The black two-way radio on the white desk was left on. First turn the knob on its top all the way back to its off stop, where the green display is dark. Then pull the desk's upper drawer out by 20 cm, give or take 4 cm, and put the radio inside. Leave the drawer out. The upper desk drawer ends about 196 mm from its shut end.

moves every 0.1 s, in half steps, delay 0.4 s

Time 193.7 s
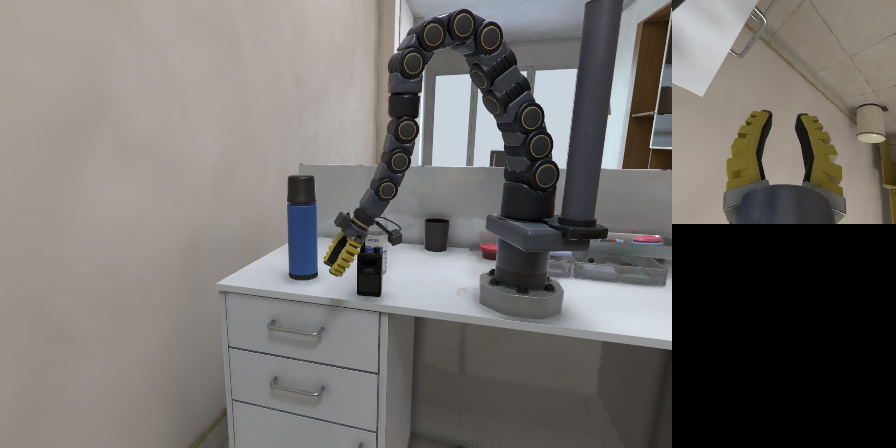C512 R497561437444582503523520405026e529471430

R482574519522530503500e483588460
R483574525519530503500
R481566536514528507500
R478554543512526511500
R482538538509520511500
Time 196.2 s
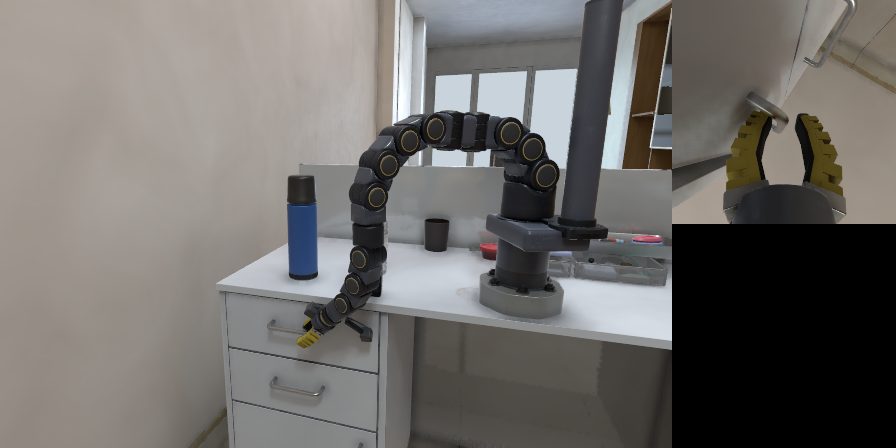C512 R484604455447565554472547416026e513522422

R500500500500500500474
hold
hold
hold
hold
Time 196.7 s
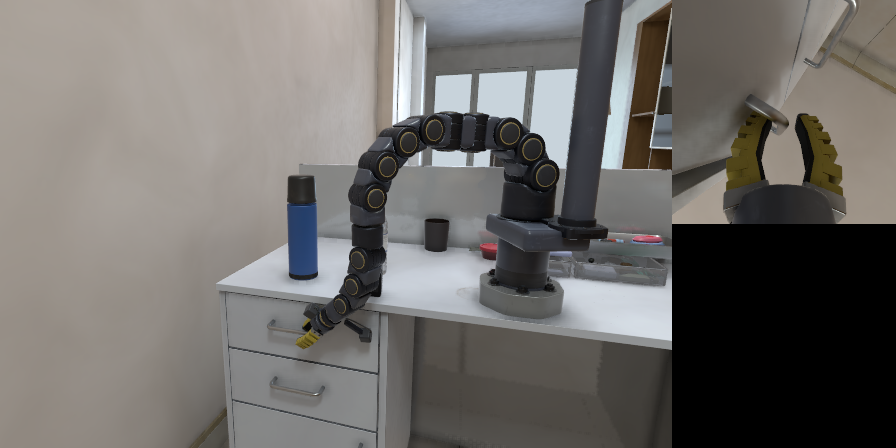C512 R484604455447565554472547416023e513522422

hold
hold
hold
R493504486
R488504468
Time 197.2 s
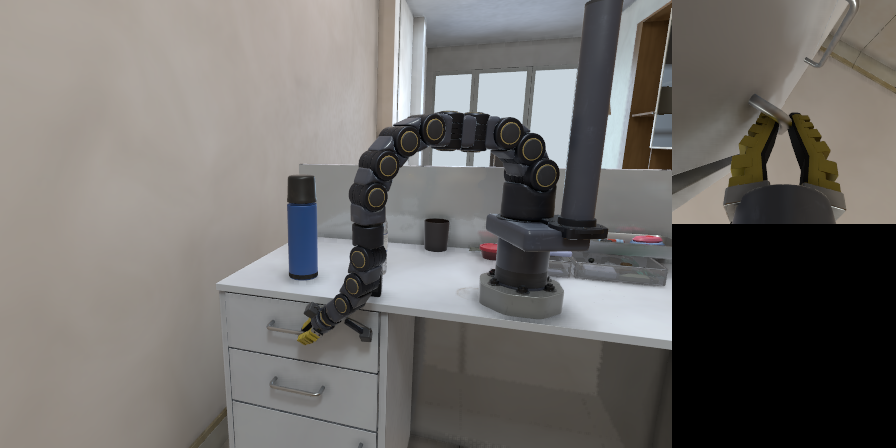C512 R484604455447565555472547416005e514522422

R480504443
R475504433
R473504425
R475504426
R473504425
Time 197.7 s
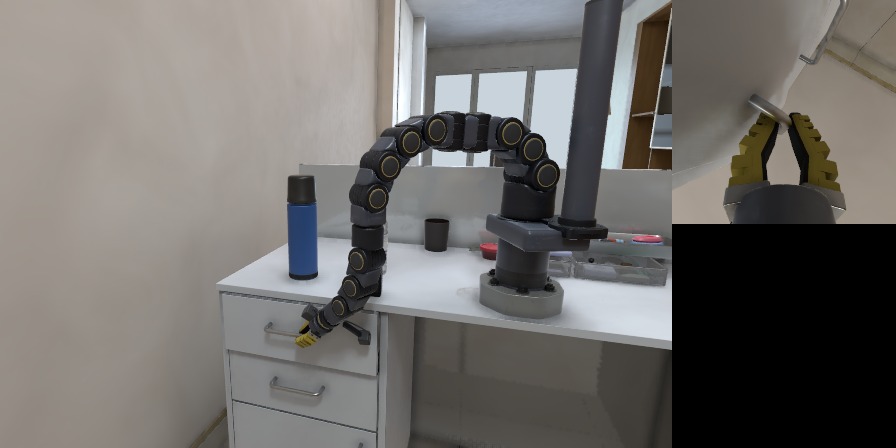C512 R482604449448565555471547417005e514522417

R475502426
R473502425
R474502427
R472502426
R474502430
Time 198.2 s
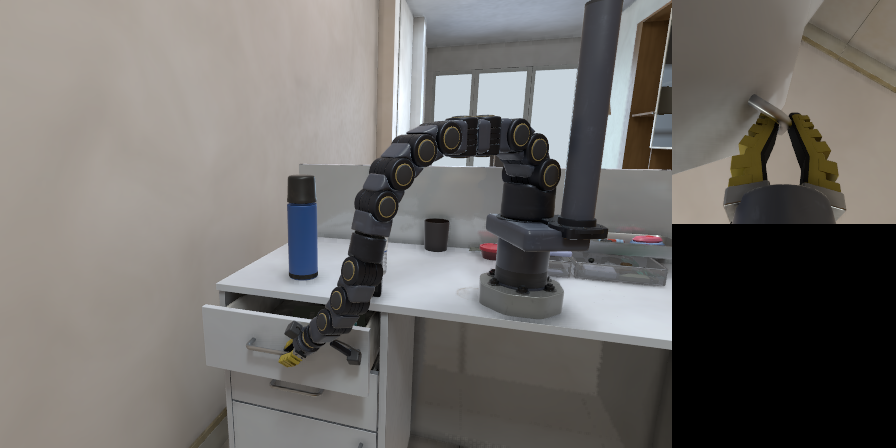C512 R476604430448565555471547417005e516524404

R478502440
R484502458
R490502479
hold
hold
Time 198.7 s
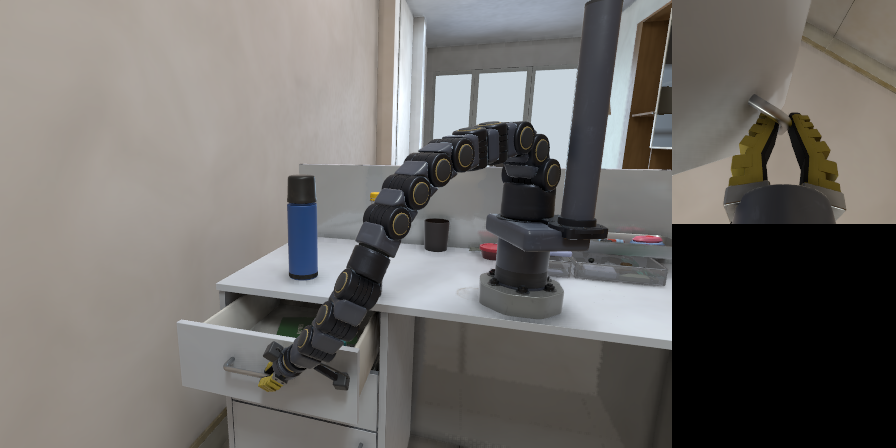C512 R470604411448565555472547417005e519529394

hold
R497502501500500500515
hold
hold
hold
R504494498
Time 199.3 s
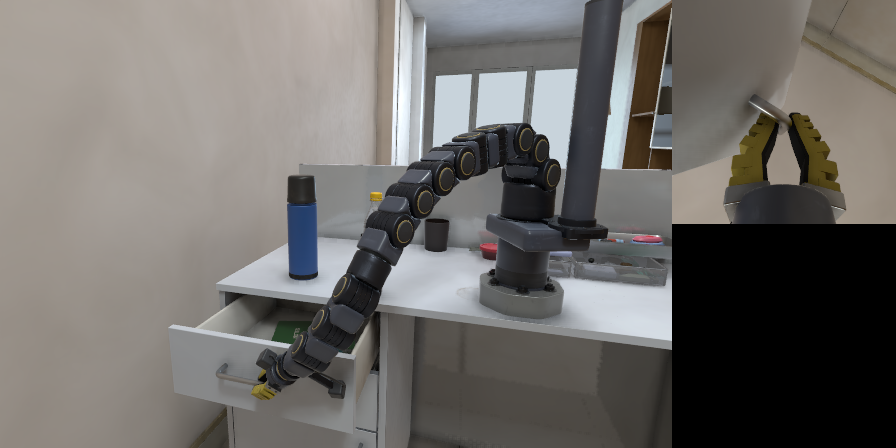C512 R469604408448565555472547417006e519531393

R510484492
R516468487
R522454486
R529444486
R532430485
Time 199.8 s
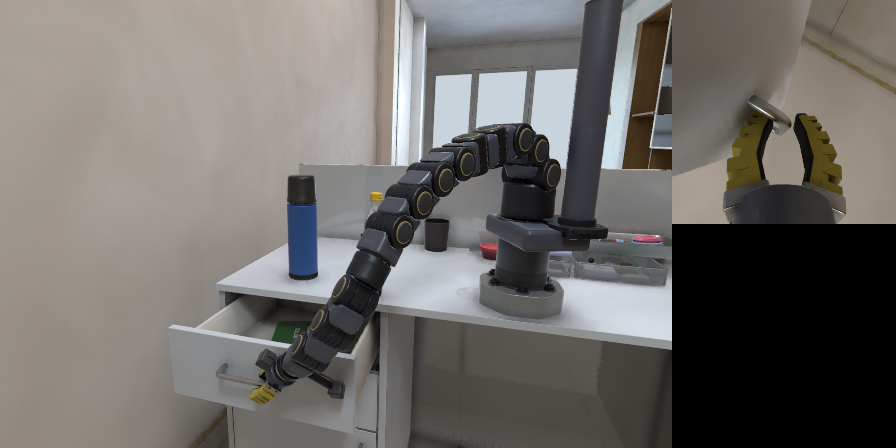C512 R469603408448565555472548417023e520529392

R533438491
R523454494
R512474496
R506490499
hold
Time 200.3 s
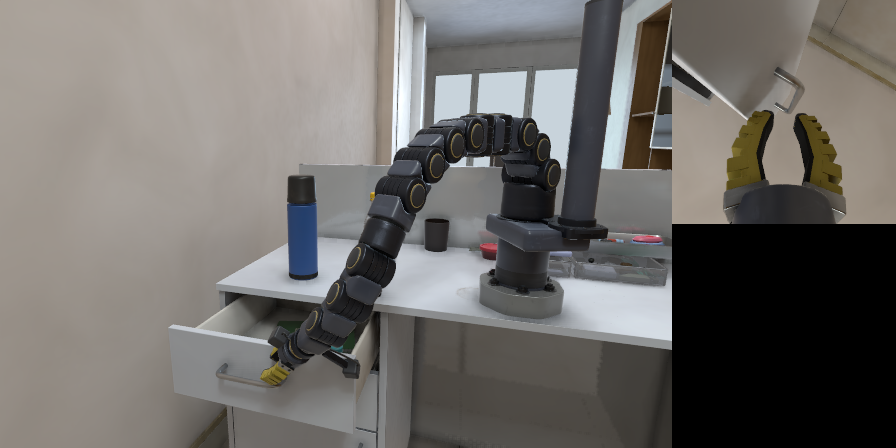C512 R476588404447565555472547416023e524511387

hold
R504496505496504499540
R507488512491510499540
R513476521485516497540
R518466527478522497527
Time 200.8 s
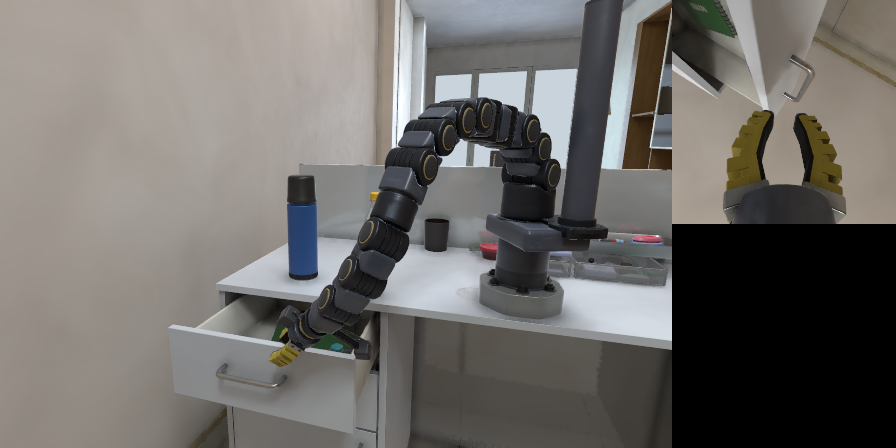C512 R478584404448565555472547417023e525507386

R521462531476526496500
R521462533476528496500
R522462532476528496500
R523462534477528494500
R521464533474528495500
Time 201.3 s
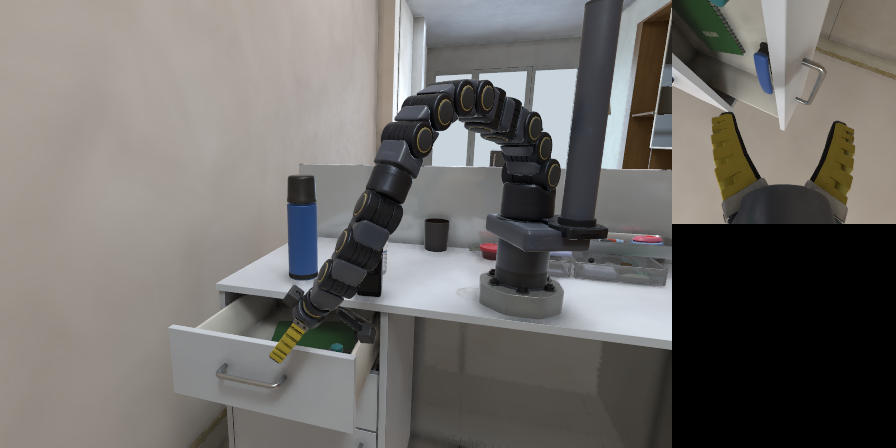C512 R483577410458575552459535416075e524495392

R521466533474528495500
R524468536477526494500
R522466536476526496500
R525468538476528496500
R523468537476528496500
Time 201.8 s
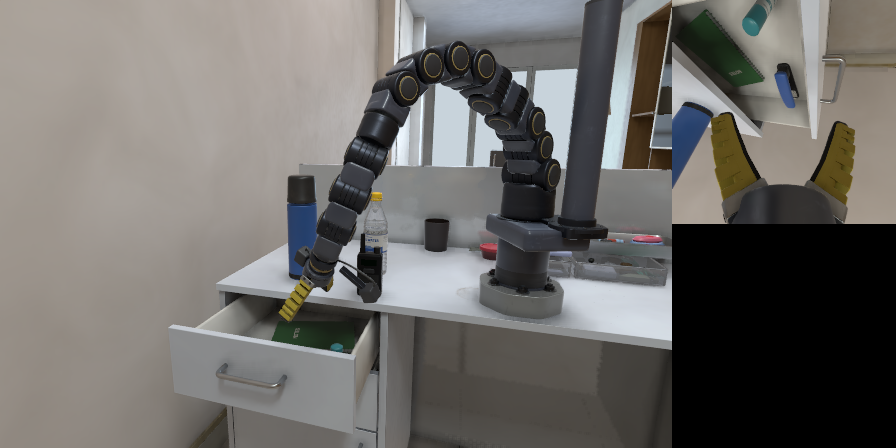C512 R489567418474587541438518424075e521479407

R523470537476528496500e504460577
R525470538476526496500e509462580
R526472541476526493500e512468587
R524472540474528495500
R527476539476528496500
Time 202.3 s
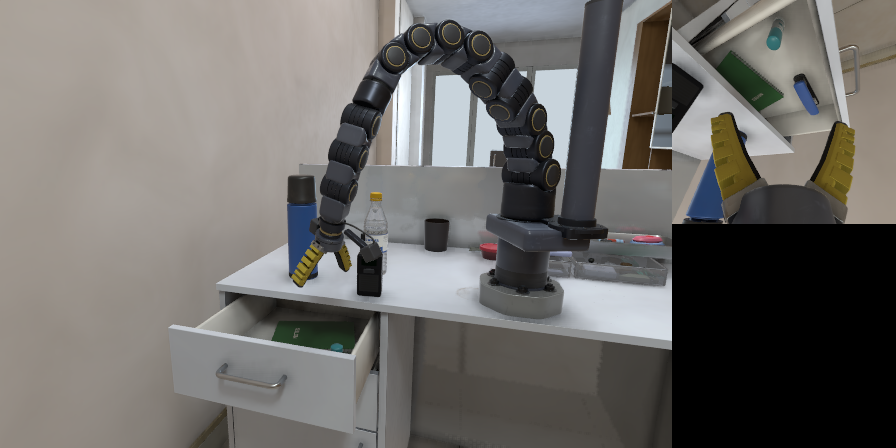C512 R495558428486596526420504440075e522466427

R527474539477526494500
R526476541477526494500
R526476541476528496500
R527476542476528496500
R528478540476526496500
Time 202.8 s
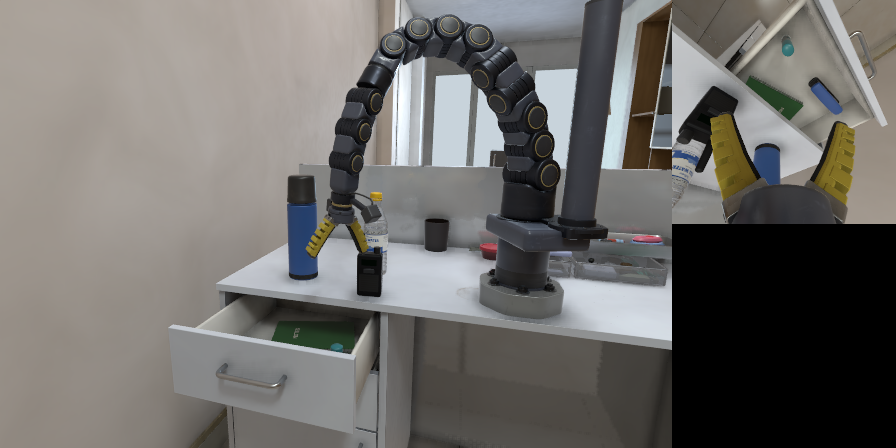C512 R503550439494600505408496462075e527458452

R526478541476526496500
R526480541476528496500
R527486542474528495500
R529494543476526493500
R528504540477526494500e550524565
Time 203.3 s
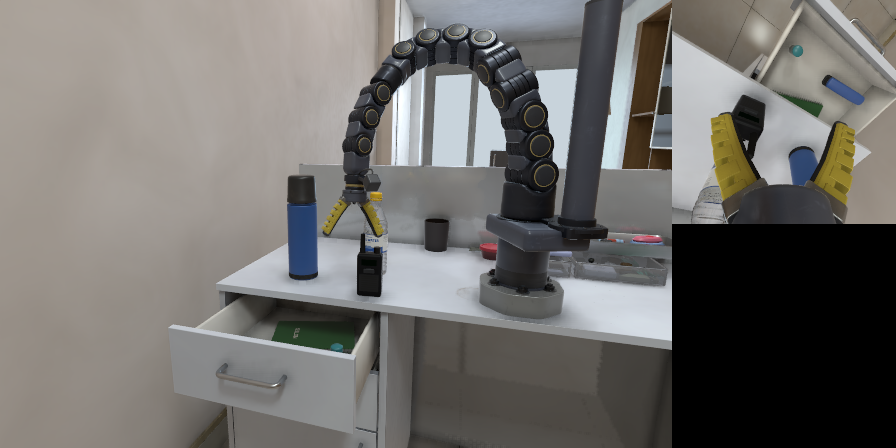C512 R511543451495598481401494491075e539457477

R525510538478526497500e542522552
R517512528482520498500e529518539
R512510518489512498500
hold
hold
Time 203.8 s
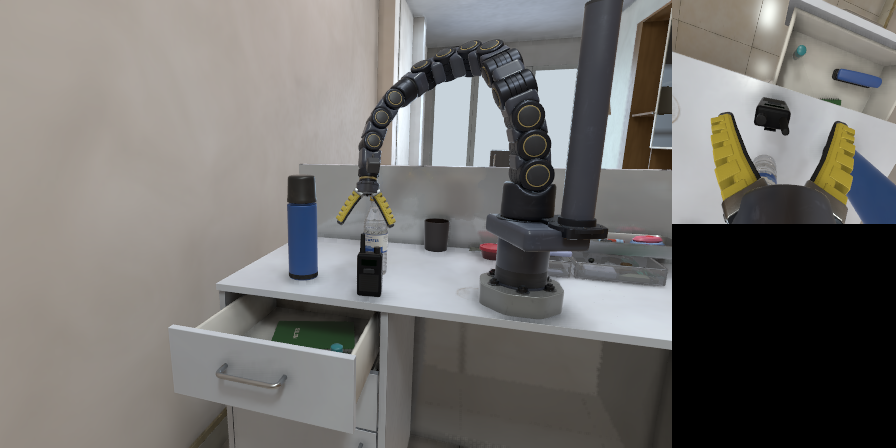C512 R518543461492593463401498515075e554463497

R500500500500500500500
hold
R500502500
R501514498
R502530497
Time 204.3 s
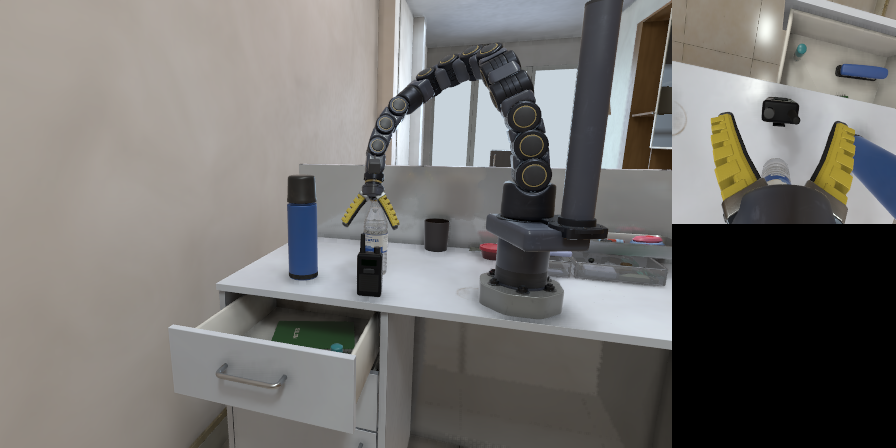C512 R519544463491591459402500521075e556465500

R502550497
R501564498
R501562498
R500550500
R500540500e478526500
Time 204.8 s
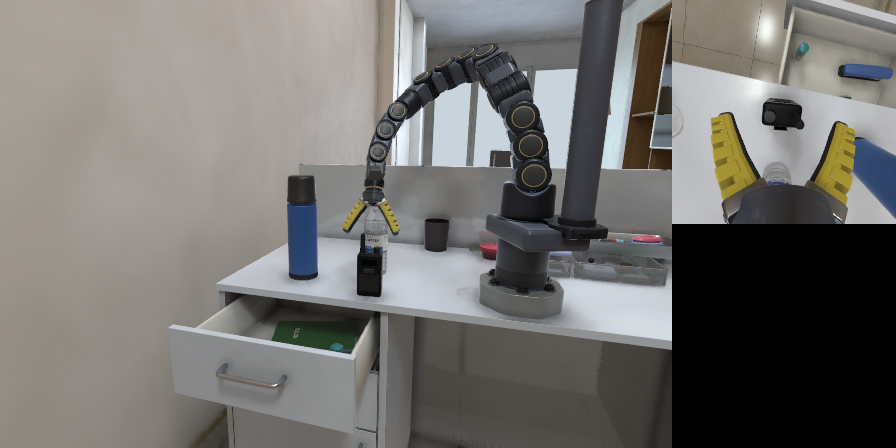C512 R520551463491591459402500521075e553469500

R499528502e483518501
R499514502e491510499
hold
hold
R500500500500500500460
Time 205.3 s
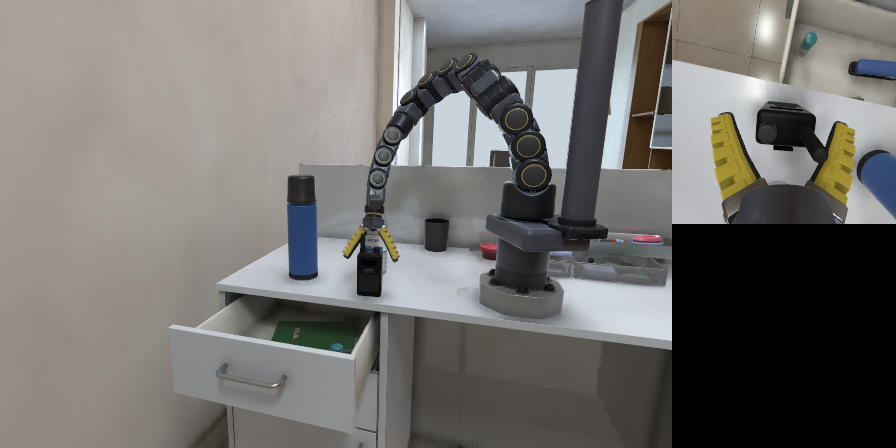C512 R520564463491591459402500521075e547478501

R500500500500500500460
R500500500500500500460
R500500500500500500460
R500500500500500500490
R500500500500500500490
R500500500500500500490
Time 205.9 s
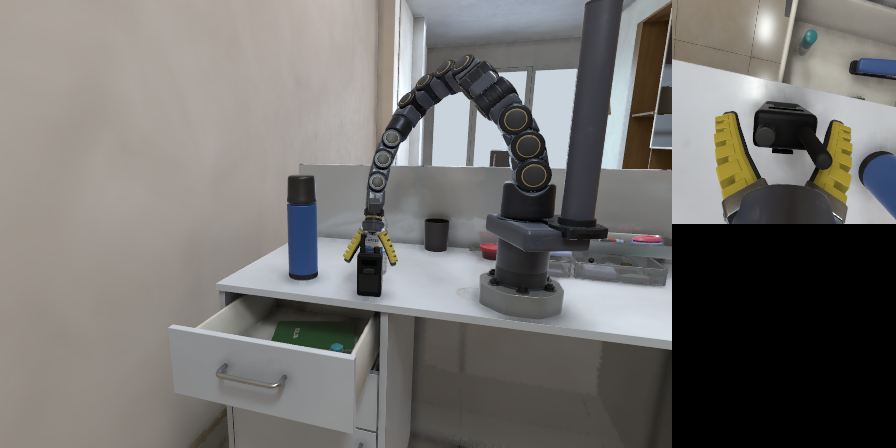C512 R520564463491591459402500521057e547479501

hold
hold
hold
hold
R500484500
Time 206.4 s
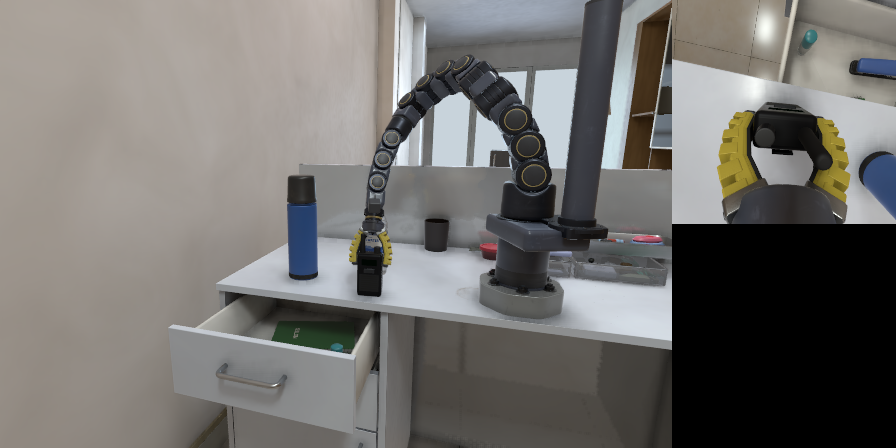C512 R520564463491591459402500521053e547479501

R498468499500502500500
R487456491500508500500
R471452483500516500500
R453464473500524500500
R440484465497532501500
